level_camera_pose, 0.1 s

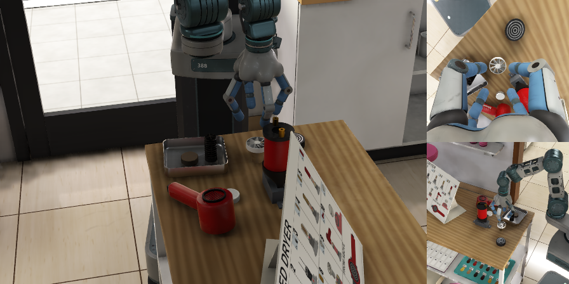R 82 763 1334, 0 100 0, 29 0 -96, 67, tips 0 -43 157, 43 0 157, 0 43 157, -43 0 157. Base. Camera 901, -1 53 84, 100 3 0
R521691583500600500529500404067t500500500i500500500m500500500r500500500 B500500500

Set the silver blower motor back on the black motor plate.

R521697584500600500568500426067
